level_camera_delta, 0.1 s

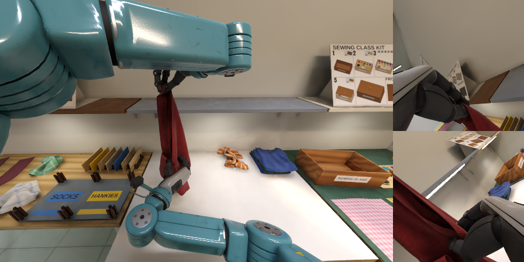R -80 317 385, -29 1 96, 96 0 29, 2, tips 16 40 122, 20 57 123, 4 58 124. L -97 65 403, -53 77 36, 63 64 -43, 0, tips 16 -41 125, 22 -53 126, 4 -46 125. Base. Head 0 28. Camera 1367, 0 46 89, 100 0 0

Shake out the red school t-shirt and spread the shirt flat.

R500500500500500500498t503521490i500484494m500493497 L500500500500500500500t502467484i497523489m501510494
